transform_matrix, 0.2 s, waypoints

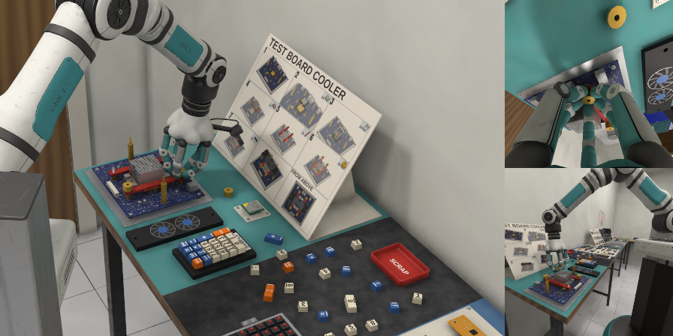R 574 -243 52, -5 20 -98, -67 72 18, 17, tips 0 -17 146, 15 -4 146, 9 14 148, -10 14 149, -16 -5 147. Base. Camera -953 -409 1085, 83 1 -56, 3 -100 4
matrix: -0.738 -0.672 -0.052 0.574 -0.667 0.717 0.202 -0.243 -0.099 0.184 -0.978 0.052; gripper: 0.017; thumb: 0.000 -0.017 0.146; index: 0.015 -0.004 0.146; middle: 0.009 0.014 0.148; ring: -0.010 0.014 0.149; little: -0.016 -0.005 0.147
base: 0.000 0.000 0.000

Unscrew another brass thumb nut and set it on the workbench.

matrix: -0.739 -0.672 -0.054 0.574 -0.667 0.716 0.206 -0.243 -0.100 0.188 -0.977 0.054; thumb: 0.000 -0.018 0.145; index: 0.015 -0.004 0.145; middle: 0.009 0.014 0.147; ring: -0.010 0.013 0.148; little: -0.017 -0.005 0.147
